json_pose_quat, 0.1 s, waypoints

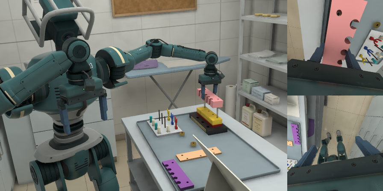R 396 -128 1229, 0 0 -100, 0 -100 0, 110. L 173 729 1018, -6 -2 -100, -45 -89 4, 55. Base. Camera 1103 -498 1573, -72 60 -33, 66 75 -6
{"right": {"position": [0.396, -0.128, 1.229], "rotation": [0.000, 1.000, 0.000, 0.000], "gripper": 0.110}, "left": {"position": [0.173, 0.729, 1.018], "rotation": [0.016, 0.973, -0.230, -0.027], "gripper": 0.055}, "base": [0.000, 0.000, 0.000]}

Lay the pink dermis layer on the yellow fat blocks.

{"left": {"position": [0.173, 0.730, 1.014], "rotation": [0.013, 0.973, -0.230, -0.023], "gripper": 0.046}, "base": [0.000, 0.000, -0.001]}
